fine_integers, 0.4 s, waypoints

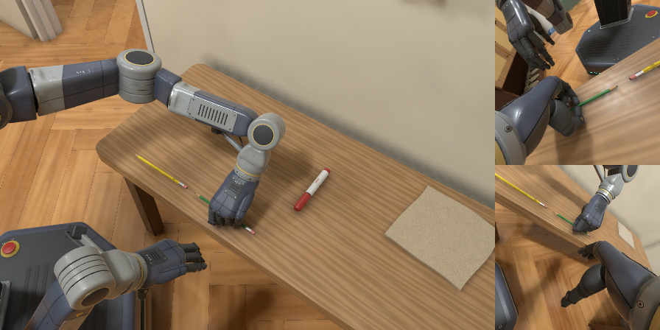R 367 -49 50, 0 1 -100, 82 57 1, 96, tips 15 -12 123, 21 106 124, 4 106 125, -13 107 122, -28 104 102. L 491 94 -4, -6 6 -100, 69 72 0, 0, tips 18 -37 105, 19 -53 108, 7 -44 65, -10 -42 57, -22 -41 52. Camera 487 -395 831, 7 60 -80, 99 -14 -2
36663,-4913,5004,-14497,-27858,-99,9600,1494,-1204,12306,2110,10565,12424,396,10632,12532,-1253,10668,12163,-2814,10435,10223,49103,9353,-434,-11397,-28389,-461,0,1756,-3659,10543,1916,-5321,10750,668,-4449,6461,-1028,-4219,5703,-2159,-4103,5197

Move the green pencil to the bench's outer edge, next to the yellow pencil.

36674,-4885,4996,-14496,-27859,-86,9600,1492,-1200,12307,2112,10562,12425,393,10631,12533,-1256,10666,12164,-2816,10434,10224,49129,9330,-126,-11378,-28387,-470,590,1752,-2880,10587,1872,-6117,10748,668,-4400,6557,-1034,-4230,5787,-2093,-4022,5259
